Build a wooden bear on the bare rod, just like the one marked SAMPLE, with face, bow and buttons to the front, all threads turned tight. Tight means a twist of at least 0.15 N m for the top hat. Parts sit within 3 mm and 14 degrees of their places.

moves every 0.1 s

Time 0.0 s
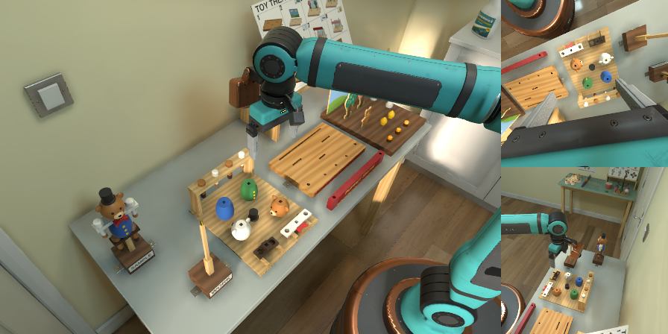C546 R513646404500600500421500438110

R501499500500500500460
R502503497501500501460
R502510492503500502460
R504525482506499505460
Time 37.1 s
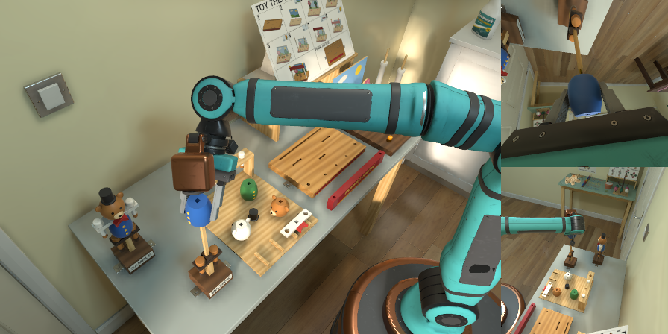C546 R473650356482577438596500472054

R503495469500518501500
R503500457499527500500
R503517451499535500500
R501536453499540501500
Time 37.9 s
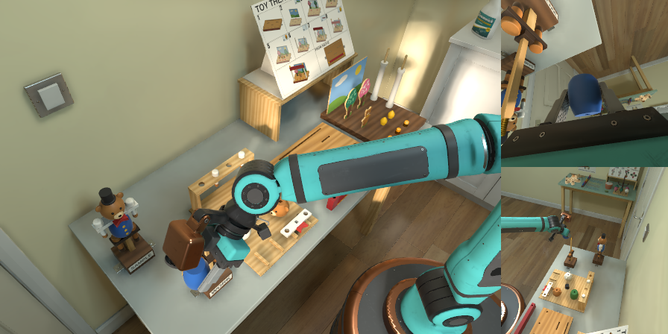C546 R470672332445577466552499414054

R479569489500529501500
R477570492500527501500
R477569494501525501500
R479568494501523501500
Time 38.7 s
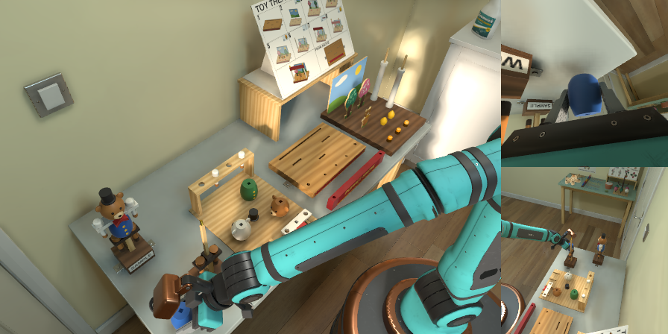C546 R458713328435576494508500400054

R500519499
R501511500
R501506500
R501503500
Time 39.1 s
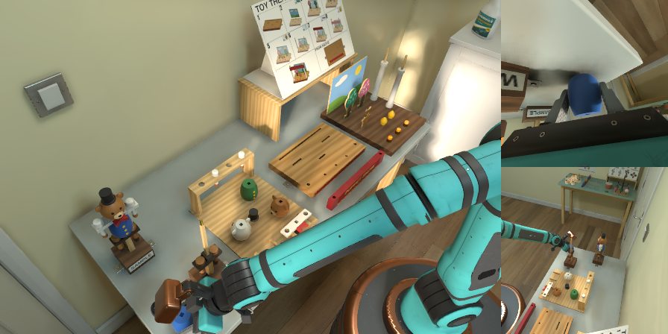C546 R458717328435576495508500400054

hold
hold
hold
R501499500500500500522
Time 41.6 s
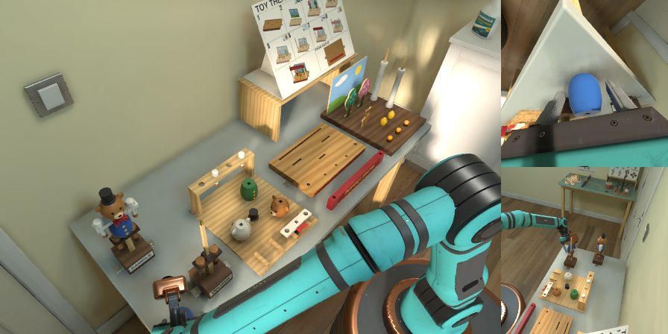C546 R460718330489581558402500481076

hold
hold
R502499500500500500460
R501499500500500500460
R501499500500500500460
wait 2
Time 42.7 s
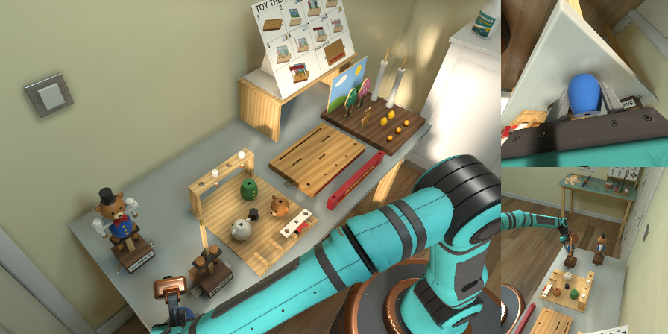C546 R460718329489581558402499483054

R501498500500500500490
hold
hold
hold
hold
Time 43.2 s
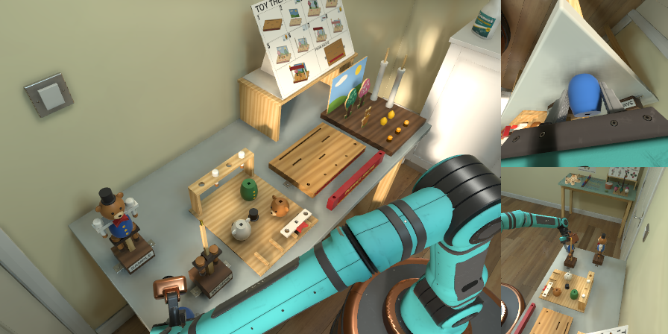C546 R460718330490581558402500483054

R501489500500499500500
R501477501500497500500
R501457504500489500500
R501442507500479500500
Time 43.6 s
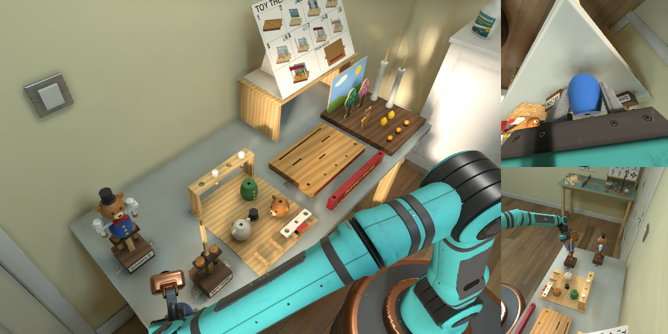C546 R459710330486581557403500476054

R501436511500467501500
R502439513500458501500
R502445515500452501500
R502448514500450501500
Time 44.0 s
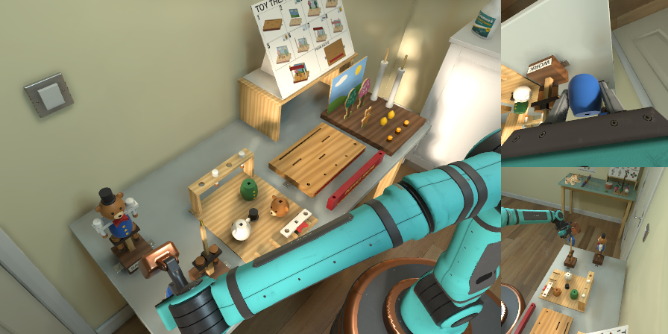C546 R460691334462581544424500435054

R502451513500451501500
R503454512500453502500
R503457510500456502500
R504459509500459502500
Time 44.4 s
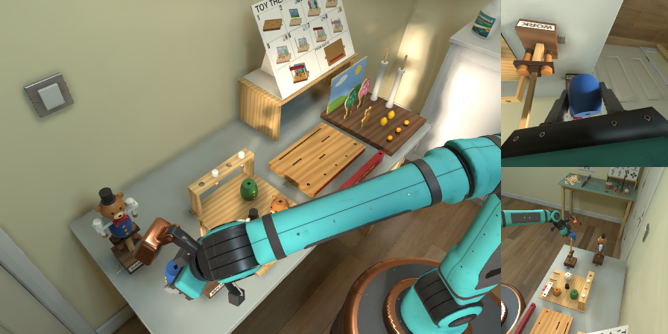C546 R460678338446581522462500407054

R504461508499461501500
R504463508499462501500
R505463508499462500500
R505463508500462501500
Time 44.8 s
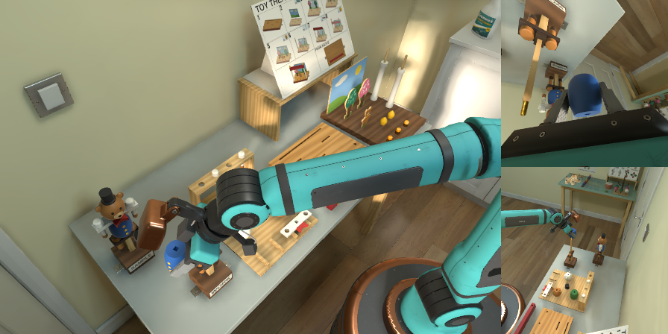C546 R461665341442581494511500401054

R507464508500460501500
R508465509500458501500
R511466512499455500500
R513468515499452500500
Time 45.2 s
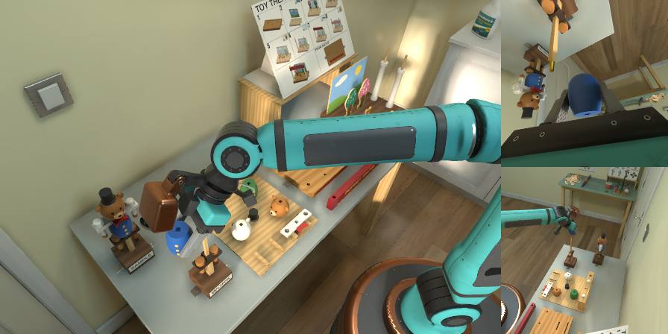C546 R463655344448581471550501413054

R516474519499451499500
R519481523500451500500
R521491524500456499500
R520499524500462499500
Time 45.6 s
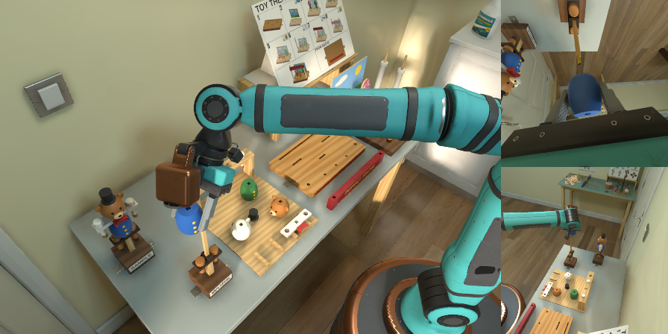C546 R470648351473581447590501457054

R517504519500472499500
R512505514500481499500
R508504508500490499500
hold
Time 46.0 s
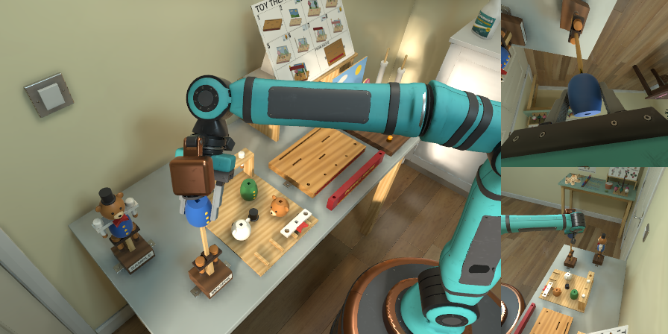C546 R473650356486581442597500477054

R502500501
hold
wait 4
R502500500500498500500
R502502500500496500500
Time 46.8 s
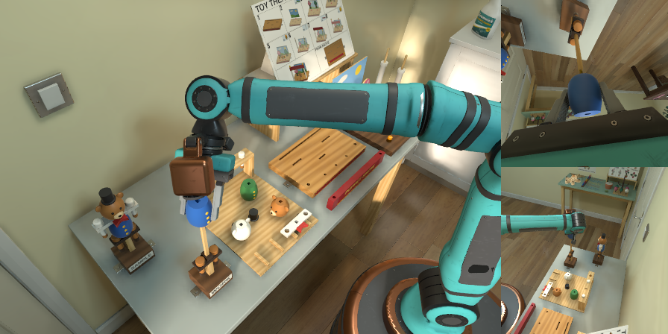C546 R473650356487581442598500478054

R502508500
R501512499
R502516499
R502518499
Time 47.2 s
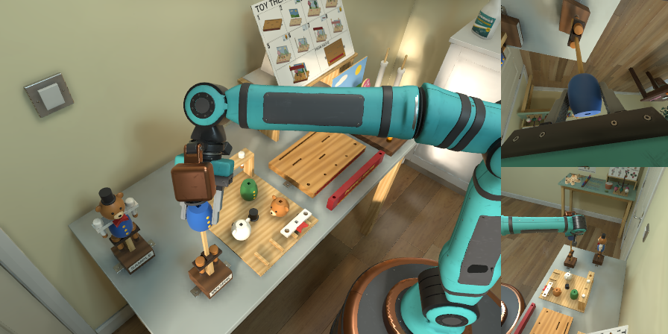C546 R473654356489581442598500481054

R502524500
R501530500
R501539500
R501546500
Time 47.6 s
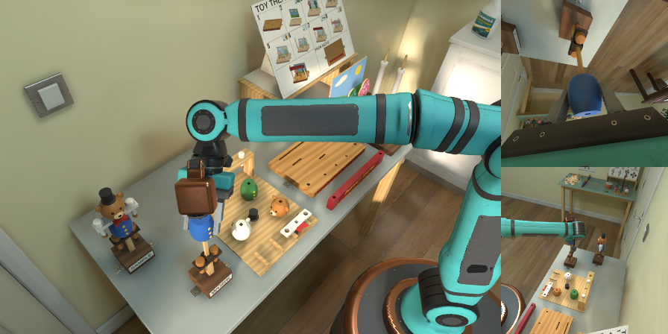C546 R473665356489581442598500481054

R502550500
R502549500
R501541500
R501531500
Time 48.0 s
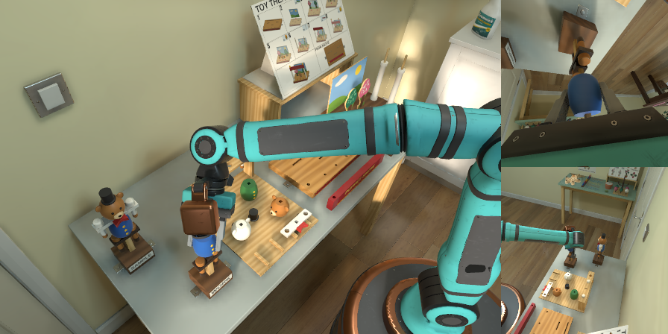C546 R473681356489581442598500481054

R501520500
R502513500
R502507500
hold
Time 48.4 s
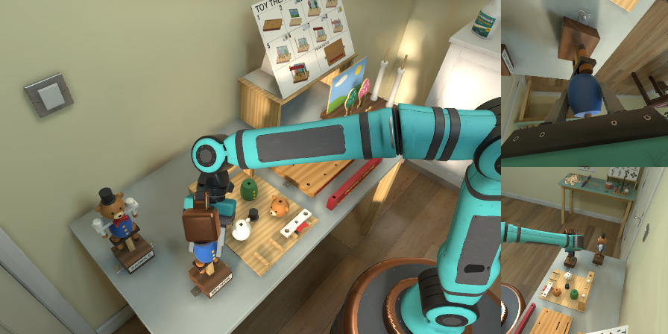C546 R473686356489581442598500481054

R501499500
hold
hold
R501499500500500500514
hold
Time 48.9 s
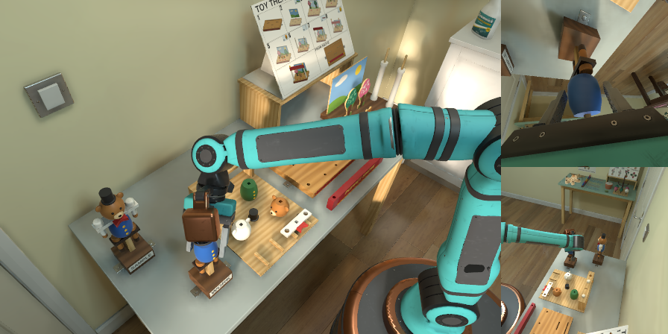C546 R473686356489581442598500481068

hold
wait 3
R501489503500501500500
R502480507500504500500
R505470515501514500500
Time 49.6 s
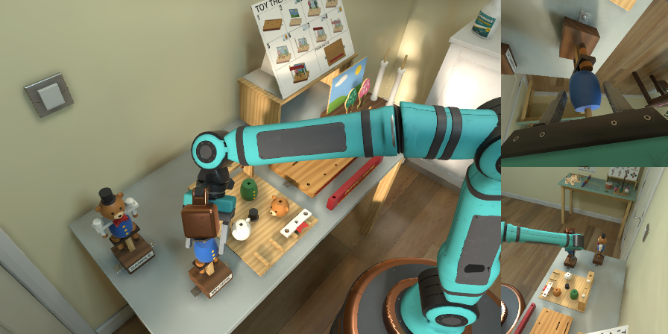C546 R473683357487581442598500478068

R511469521501525500500
R523479526502537499500
R535494528502545499500
R547508527503550499500
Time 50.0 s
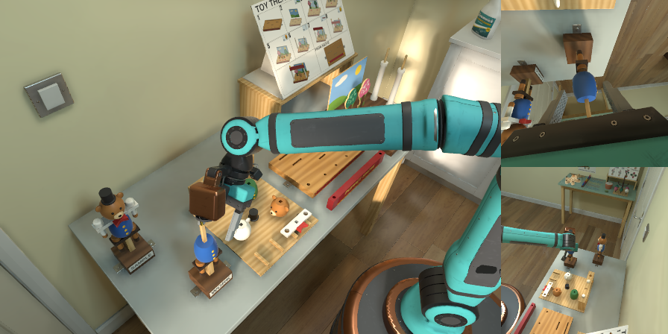C546 R480677366467582453581499441068

R556517526503552499500
R563521523502552498500
R566522522502552498500
R565522521502549498500
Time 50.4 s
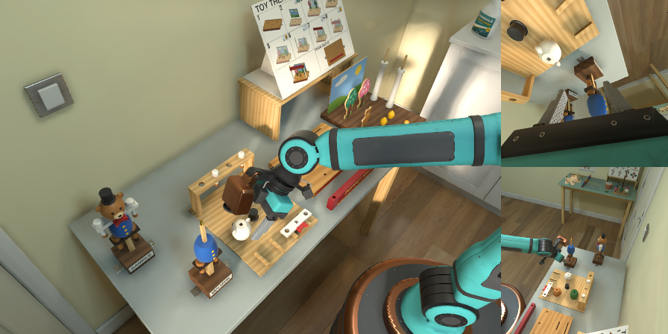C546 R500684373449584480534499406068

R562521520502547498500
R559520520501544498500
R557520519501543498500
R557520519501543498500
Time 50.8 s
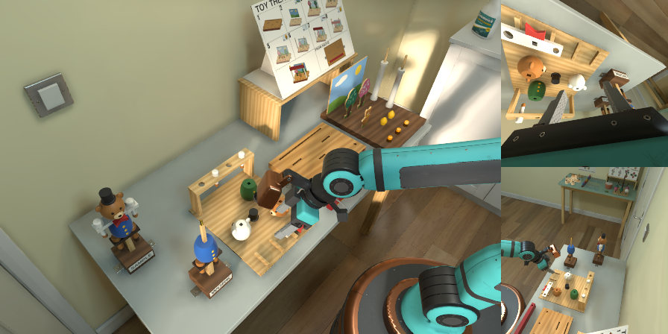C546 R519691380448585507484499401068

R558522519501543498500
R557524519500543498500
R549527519500538498500
R537527517500531498500
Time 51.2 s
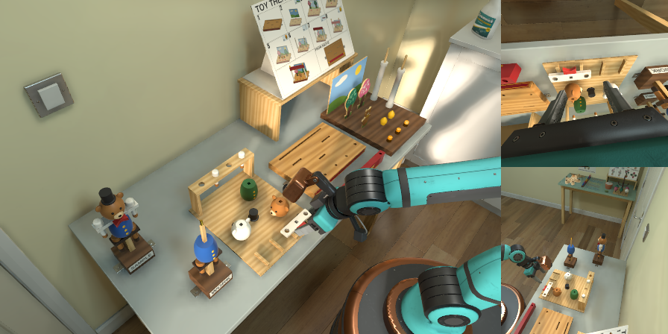C546 R535698386457586527445498416068

R523524514501521498500
R512519510501513499500
R506511506
hold
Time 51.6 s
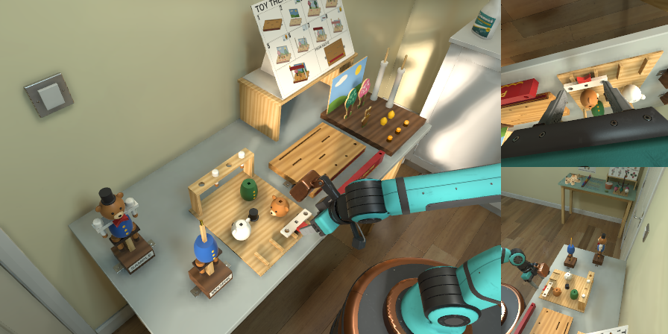C546 R541705390464586535430499429068

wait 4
R500500499
hold
hold
R500499499
R500499499
hold
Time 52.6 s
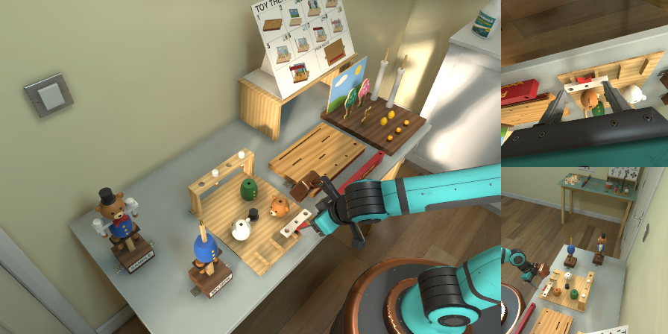C546 R541705390464586535430500429068

hold
R497508503500500500474
R494516506
R490524509
